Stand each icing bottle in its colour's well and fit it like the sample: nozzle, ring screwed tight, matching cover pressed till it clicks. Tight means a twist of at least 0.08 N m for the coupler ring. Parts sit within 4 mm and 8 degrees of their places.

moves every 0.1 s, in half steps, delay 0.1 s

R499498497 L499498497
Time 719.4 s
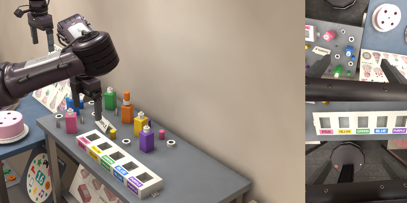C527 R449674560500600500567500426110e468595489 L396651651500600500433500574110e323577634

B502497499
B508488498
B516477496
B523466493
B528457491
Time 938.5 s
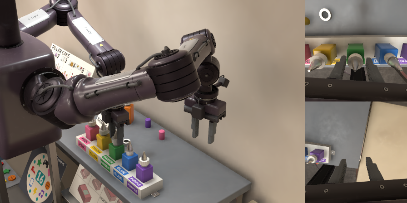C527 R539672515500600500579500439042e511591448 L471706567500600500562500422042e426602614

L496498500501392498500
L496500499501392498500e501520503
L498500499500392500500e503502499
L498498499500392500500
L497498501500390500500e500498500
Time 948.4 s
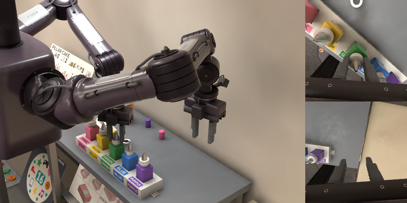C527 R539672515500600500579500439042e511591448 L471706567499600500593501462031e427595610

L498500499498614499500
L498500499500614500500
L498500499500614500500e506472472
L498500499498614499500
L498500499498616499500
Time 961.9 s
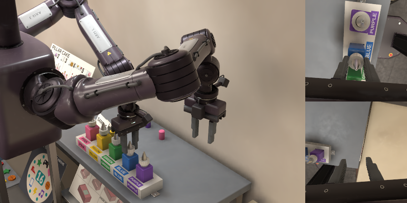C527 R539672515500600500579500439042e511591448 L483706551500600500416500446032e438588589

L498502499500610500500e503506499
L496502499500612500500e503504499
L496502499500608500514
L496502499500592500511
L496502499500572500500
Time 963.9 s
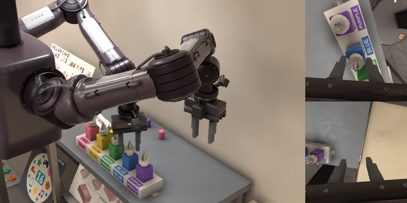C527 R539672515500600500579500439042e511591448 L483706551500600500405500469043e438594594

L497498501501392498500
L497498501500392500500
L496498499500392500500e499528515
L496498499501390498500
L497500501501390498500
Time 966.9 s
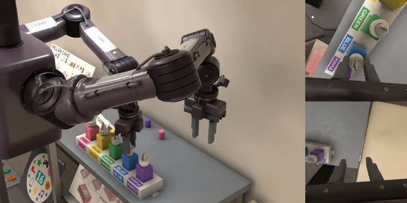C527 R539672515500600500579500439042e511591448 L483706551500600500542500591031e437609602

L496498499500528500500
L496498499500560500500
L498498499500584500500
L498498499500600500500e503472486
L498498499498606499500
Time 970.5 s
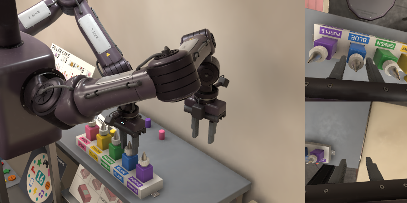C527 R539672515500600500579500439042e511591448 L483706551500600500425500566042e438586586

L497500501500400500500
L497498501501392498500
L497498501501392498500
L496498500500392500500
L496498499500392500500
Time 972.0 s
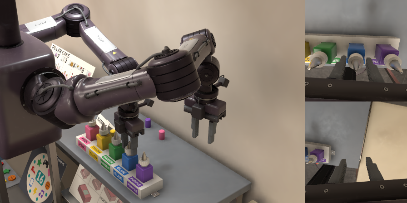C527 R539672515500600500579500439042e511591448 L483706551500600500566500425042e438608602

L497498501501392498500e503506497
L496498500501392498500e504502495
L496500500500390500500e503506497
L498500499500392500500e501498498
L498498499498392499500e501500498
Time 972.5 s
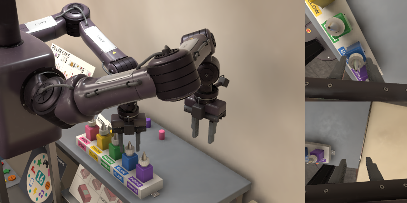C527 R539672515500600500579500439042e512591448 L483706551500600501598500519042e438608602

L496496500500394500482e501496498
L496498500500410500500
L497500501500432500500e503506497
L497500501500460500500
hold
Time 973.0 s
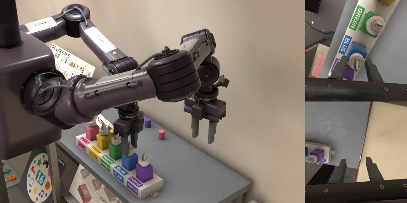C527 R539672515500600500579500439042e511591448 L483706551500600500548500588033e438608602

hold
hold
hold
L496498499500500500504
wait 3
L497498501500528500500
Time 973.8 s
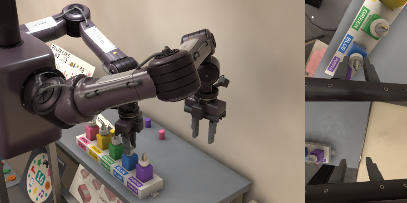C527 R539672515500600500579500439042e511591448 L483706551500600501542500591031e438608602

L497498501500560500500e501480492
L497500501500584500500
L496500499500600500500e501466485
L496500499500606500500
L498500499500608500500
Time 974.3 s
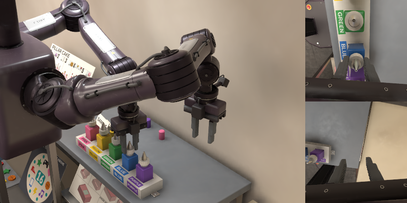C527 R539672515500600500579500439042e511591448 L483706551500600501591500542031e438603599

L498500499500608500500e501466481
L497500501500608500500
L497500501500608500500
L498500499500608500500
L498500499500608500500e500468470
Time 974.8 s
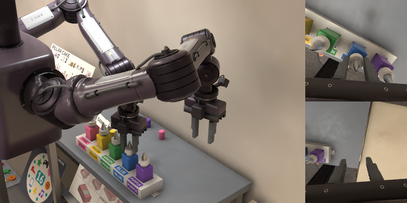C527 R539672515500600500579500439042e511591448 L483706551500600501582500443031e438594594

L497500501500610500500e501480481
L497500501500610500500e501494492
L497500501500608500500e501498496
L498500499500608500500e502504501
L498500499500608500500e503508503
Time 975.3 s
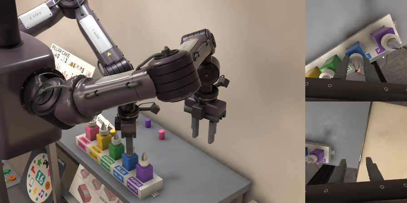C527 R539672515500600500579500439042e511591448 L483706551500600500492500400031e438589589

L498500499500608500500e501500496
L498500499500608500500e501500496
L498500499500610500500e502504501
L498500499500610500500e502504501
L497500501500608500500e502504501
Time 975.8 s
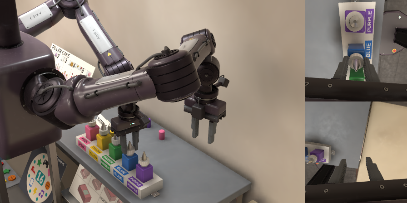C527 R539672515500600500579500439042e511591448 L483706551500600501410500456031e438589589

L497500501498608499500e501506503
L498500499500608500500e503508503
L496500499500606500514
L498500499500590500511e501488485
L496500499500570500500
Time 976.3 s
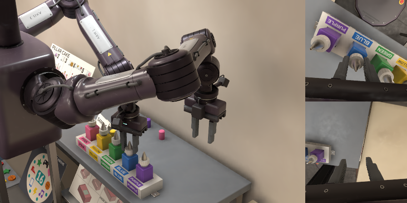C527 R539672515500600500579500439042e512591448 L483706551500600500415500553031e438589589

L496500499500540500500
hold
hold
hold
hold
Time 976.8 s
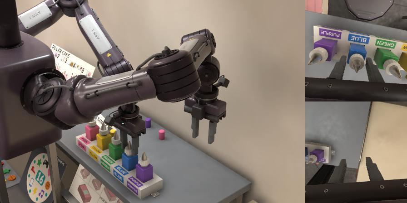C527 R539672515500600500579500439042e511591448 L483706551500600500431499572042e438587587

L497500501
hold
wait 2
L497498501501472498500
L497498501501440498500
L497498501498414499500
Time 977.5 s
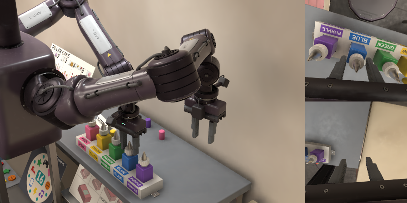C527 R539672515500600500579500439042e511591448 L483707551500600501420500561042e438588588

L497498501498396499500
L496500500500388500500
L496500499500388500500
L498498499501388498500
L498498499501388498500
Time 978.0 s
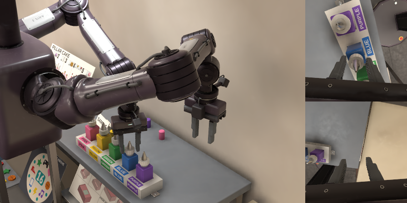C527 R539672515500600500579500439042e511591448 L483706551500600500406500466042e438596596

L496498500500386500500
L496498500500386500500
L497498501500388500500
L498500499500388500500e502528507
L498500499500388500500e500516504
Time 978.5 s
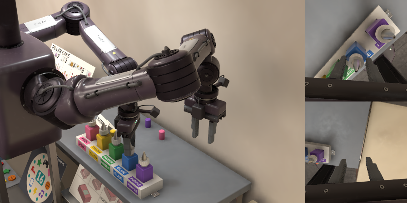C527 R539672515500600500579500439042e511591448 L483706551500600500486500401042e438607601

L496498500501388498500e503510499
L496498500500386500500e501496498
L496498499500386500500e501498498
L497498501500388500500e501498496
L497498501500388500500
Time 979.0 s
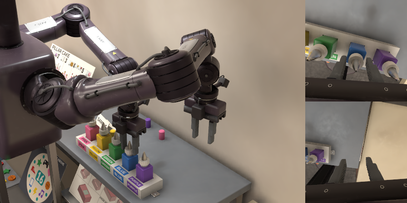C527 R539672515500600500579500439042e511591448 L483706551500600500581500441042e437608602

L497498501500388500500e504504495
L496500499500386500500e505500493
L496498499500386500500e501494496
L496498499500388500500e501496498
L497498501500388500500e500502500
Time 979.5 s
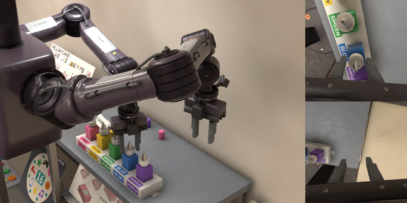C527 R539672515500600500579500439042e511591448 L483706551500600500590500544042e438608602

L497498501501386498500e503506497
L497498501500386500500e503506497
L498498499500392500482
L496500500500408500500e503512499
L496500500500428500500e501496498
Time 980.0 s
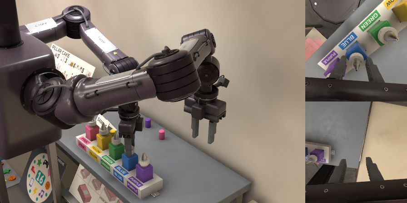C527 R539672515500600500579500439042e512591448 L483706551500600500507500600042e438610602

L497498501501460498500
L496498500500486500500
hold
hold
hold
L497498501501500498504
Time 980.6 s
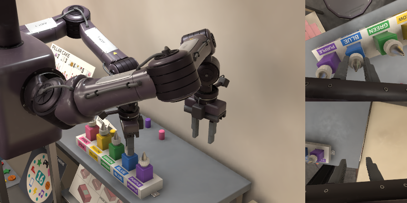C527 R539672515500600500579500439042e511591448 L483706551500600500481500598031e438610602

hold
hold
hold
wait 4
L498498499500530500500
L498498499500562500500e503482491
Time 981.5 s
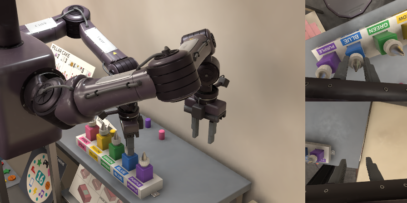C527 R539672515500600500579500439042e511591448 L483706551500600501484500599031e437610602

L497498501500584500500
L497498501500602500500e504470482
L497498501500610500500
L497498501500612500500e504464478
L497498501500612500500
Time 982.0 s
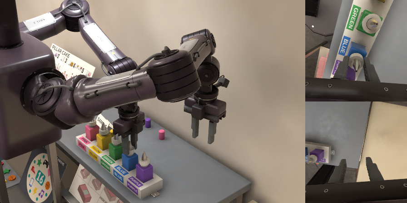C527 R539672515500600500579500439042e511591448 L483706551500600500568500574031e438603599

L497498501501612498500
L497500501501612498500e502464473
L497498501501612498500
L497498501500610500500
L498500499500610500500
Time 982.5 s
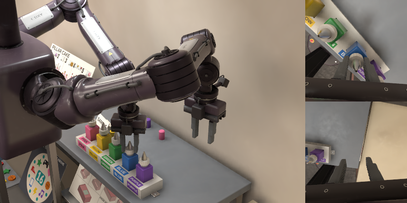C527 R539672515500600500579500439042e511591448 L483706551500600500597500475031e438593593

L498500499501612498500e502486484
L497500501501612498500e503502497
L497500501500612500500e503508503
L497500501500612500500e503504499
L497500501500612500500e502500494
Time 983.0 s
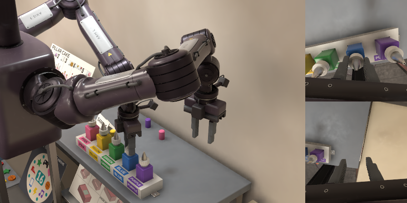C527 R539672515500600500579500439042e512591448 L483707551500600500525500403031e438590590

L497500501501612498500e501502496
L497500501501612498500e501506503
L498500499500612500500e504508500
L497500501500612500500e504502495
L497500501500614500500e503502497
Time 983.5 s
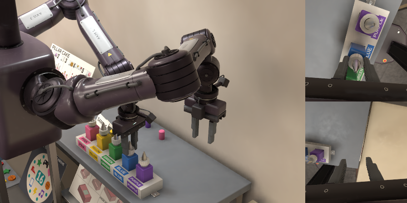C527 R539672515500600500579500439042e511591448 L484707551500600500428500431031e438590590

L497500501500614500500e503504499
L497500501500610500500e502500494
L499500502500596500500e502500494
L499498502500574500500e503504499
L498498499501540498500
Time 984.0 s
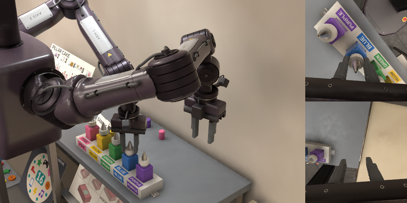C527 R539672515500600500579500439042e512591448 L483707551500600500402500521030e438589589

L498498499501514498500
hold
hold
L498498499500502500514
L498498499500502500511
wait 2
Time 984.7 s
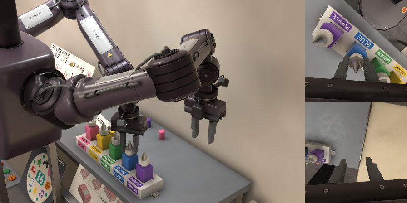C527 R539672515500600500579500439042e511591448 L483707551500600501405500530031e438589589

hold
L496498500
hold
hold
hold
L497480501
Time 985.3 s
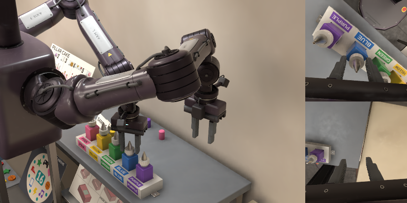C527 R539672515500600500579500439042e512591448 L483707551500600501405500531042e438589589

L499458504500500500505
L507442522500490500500
L518442545500478500500
L534476576498464499500
L547518605500452500500
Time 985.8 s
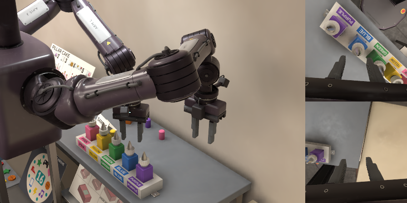C527 R539672515500600500579500439042e511591448 L486696556500600501403500524047e434583592

L553542616500448500497
L554546614501448498500e515568529
L550548612501448498507e517586530
L549550610501448498500e519590518
L548550607501448498500e523594502
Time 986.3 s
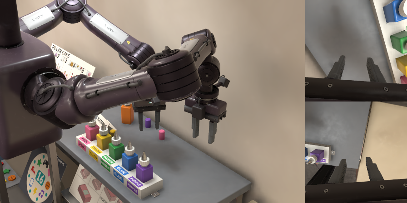C527 R539672515500600500579500439042e511591448 L501705586500600500403500476047e435598601

L542546599503452499500e529594479
L531534573503464499500e527576472
L520520544501478498500e524556470
L508510518501490498500e515534476
L499502504
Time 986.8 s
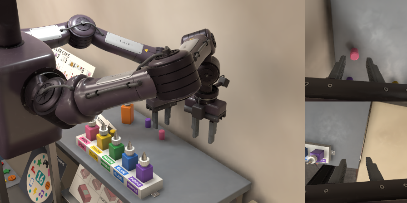C527 R539672515500600500579500439042e511591447 L511716609500600500419500441044e441619598

hold
hold
hold
hold
hold
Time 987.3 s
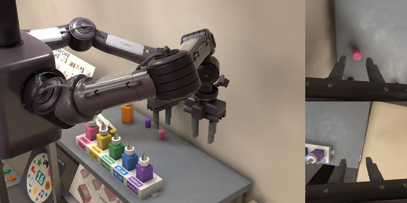C527 R539672515500600500579500439042e511591447 L512717610500600500420500441044e441620598

R496496500 L492498497
R495496502
hold
hold
hold
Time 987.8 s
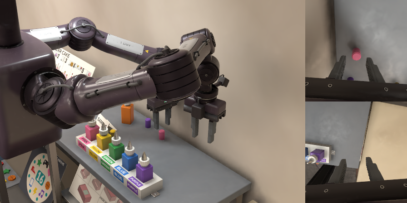C527 R539672515500600500579500439042e511591448 L512717609500600500419500441044e441619598

L494520498
L494540498
L494548498
L495542502500500500471
L494526500
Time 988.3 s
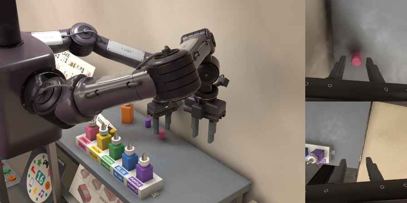C527 R539672515500600500579500439042e511591448 L512724609500600500420500441044e442625596

L494508500
hold
hold
hold
hold
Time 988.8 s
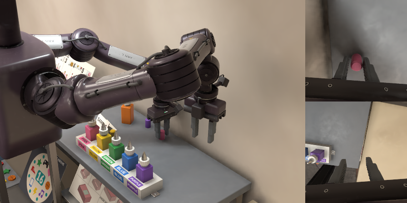C527 R539672515500600500579500439042e511591448 L512728610500600500419500441023e443628594

hold
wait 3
L492498499
hold
hold
hold
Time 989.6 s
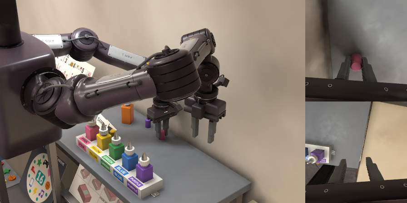C527 R539672515500600500579500439042e511591448 L512728609500600500419500441023e443627594

L494472500
L492444499
L491434501
L492440499
L494464498
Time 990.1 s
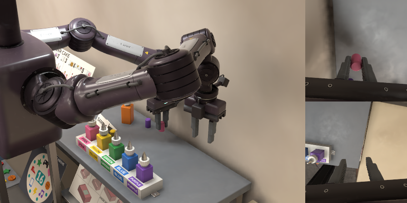C527 R539672515500600500579500439042e511591448 L511717610500600500419501441023e441620598

L496488499
hold
hold
hold
hold
L484486498
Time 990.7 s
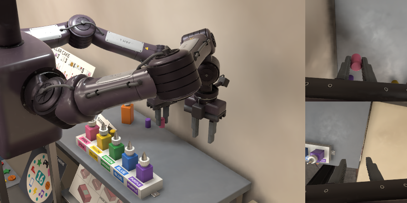C527 R539672515500600500579500439042e511591448 L512714609500600500419500441023e441617599

L470472495
L441460491e456466556
L414450485e432460575
L396446483e419460575
L385448481
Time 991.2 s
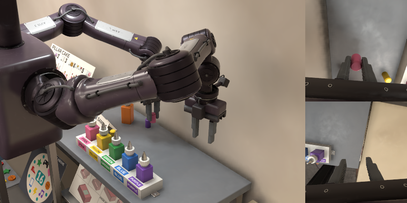C527 R539672515500600500579500439042e511591448 L500706607501600501419501441023e429609612

L384452479
L384456479
L382462480e413468534
L382464480e412468525
L386472479e415466516
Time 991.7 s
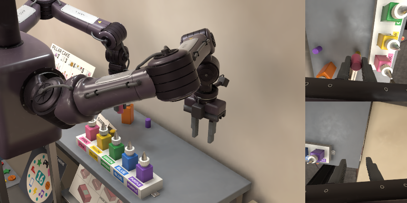C527 R539672515500600500579500439042e511591448 L469693602501600501419501441023e403599627

L394482482e424476510
L422494486
L454506492
L480508497
hold
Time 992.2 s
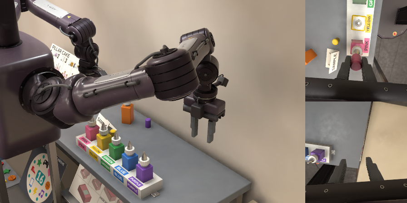C527 R538672515500600500579500439042e512591448 L446690598501600500419501441023e385595630

hold
L496498499
hold
R496498499
L500500500
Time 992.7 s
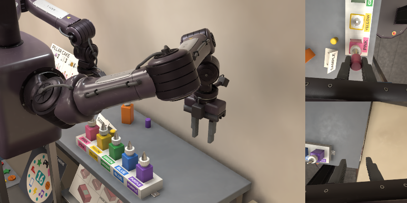C527 R539672515500600500579500439042e512591448 L446690598500600500419500441023e384595631

hold
L500500500
hold
hold
L496510499
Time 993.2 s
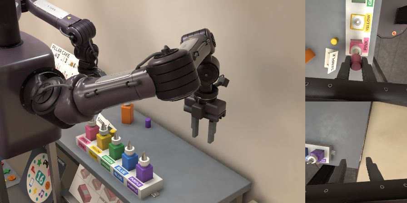C527 R539672515500600500579500439042e512591448 L446690598500600500419500441023e385595631

L498522499
L498530499
L497530501
L497526501
L498520499
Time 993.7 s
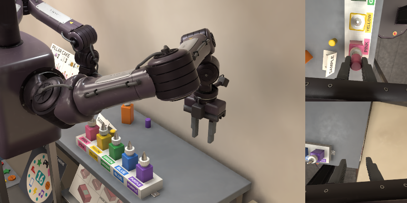C527 R539672515500600500579500439042e512591448 L446696598500600500419500441023e387598631

L496516499
L496512499
L498510499
L498510499
L496510499
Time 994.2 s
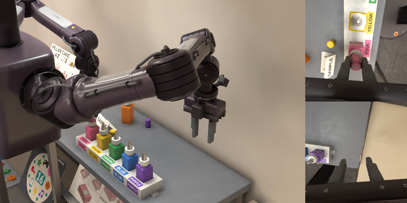C527 R539672515500600500579500439042e512591448 L446700598500600500419500441023e388600632

hold
hold
L496508499499500502516
L496506499
hold
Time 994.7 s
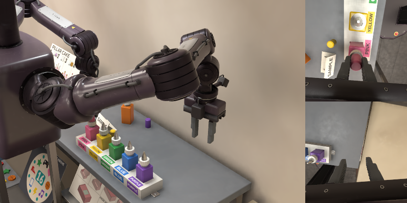C527 R539672515500600500579500439042e512591448 L446700598500600500419500441023e388600632

hold
L498500499
hold
hold
hold
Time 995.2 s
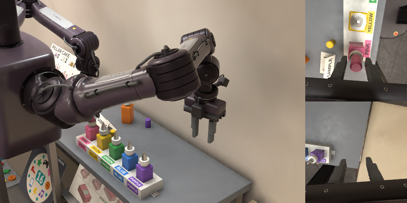C527 R539672516500600500579500439042e512591448 L446701598499600500419500441039e388601632

hold
L497480501
L498460506501494498505
L498444527497474497500e462478499
L498442557495448496500
